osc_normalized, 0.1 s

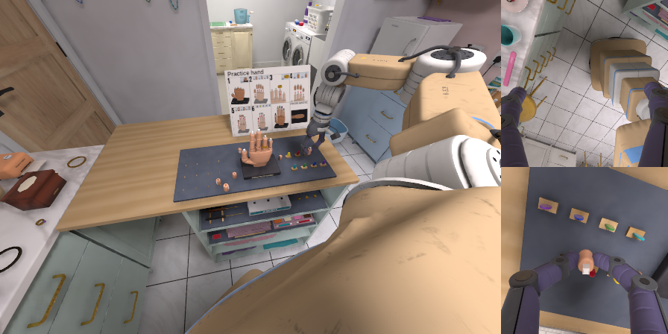R 307 -565 75, 0 0 -100, 25 97 0, 11, tips 0 -13 145, 0 15 146. L 305 297 336, 0 0 -100, 0 -100 0, 126, tips 0 75 146, 0 -74 147. Base. Head -40 48. Camera 79 -53 537, 51 -43 -74, -65 -76 0

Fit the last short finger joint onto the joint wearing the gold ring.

[0.046, 0.079, 0.084, 0.005, 0.002, 0.183, 1.00, 0.000, 0.000, 0.000, 0.000, 0.000, 0.000, 0.002, 0.002, -0.001, 0.000, 0.000, 0.000, -1.00, 0.000, 0.000, 0.000, 0.000, 0.000, 0.000, 0.000, 0.000, 0.000, 0.000, 0.000]
